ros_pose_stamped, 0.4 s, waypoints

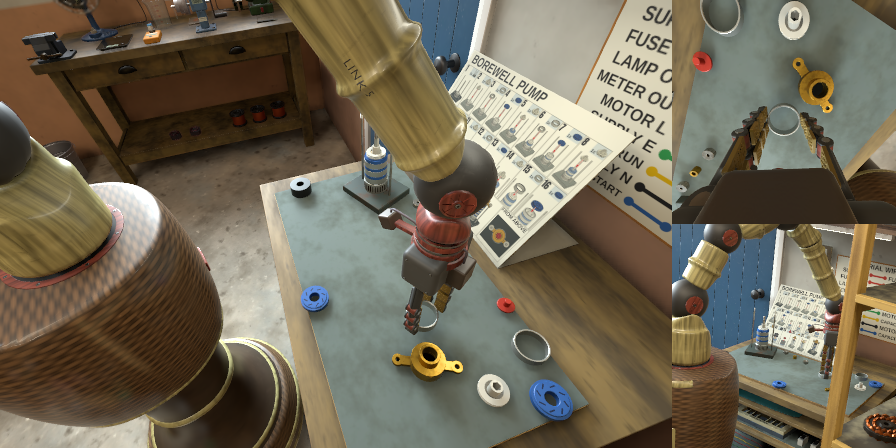R 463 -408 59, 1 0 -100, -98 -18 -1, 52. Base. Camera 218 -561 555, 36 59 -72, 81 -58 -8
pose: {position: {x: 0.4625, y: -0.4076, z: 0.0590}, orientation: {x: -0.769, y: 0.639, z: -0.004, w: 0.002}}
gripper: {position: 0.0519}
base: {forward: 0.0000, left: 0.0000, turn_left: 0.000}

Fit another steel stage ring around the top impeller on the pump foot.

pose: {position: {x: 0.5157, y: -0.3088, z: 0.1750}, orientation: {x: -0.823, y: 0.568, z: -0.001, w: 0.001}}
gripper: {position: 0.0477}
